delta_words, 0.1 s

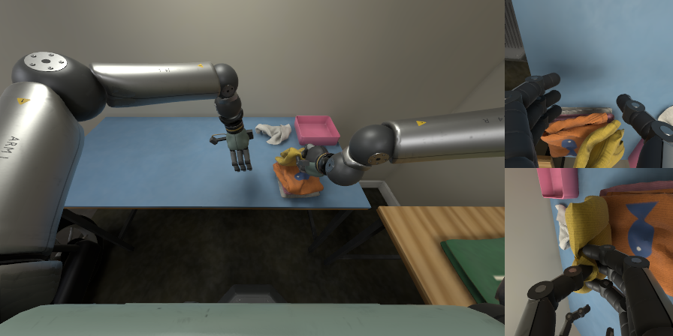R 188 431 427, -8 63 77, 6 78 -63, 0, tips 0 -4 143, 23 3 144, 0 13 148, -23 1 144. L -32 474 457, 16 99 0, 0 0 100, 69, tips 0 44 145, 23 -43 146, 0 -43 147, -23 -42 147. Base. Head 0 49. Camera 600, 0 75 66, 100 0 0

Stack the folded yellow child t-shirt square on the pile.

R right 2 down 9 near 10 tipaway 0t500509496i500499499m500488495r500500500 L right 0 open 1t500500500i500500500m500500500r500500500 B500500500 E501500
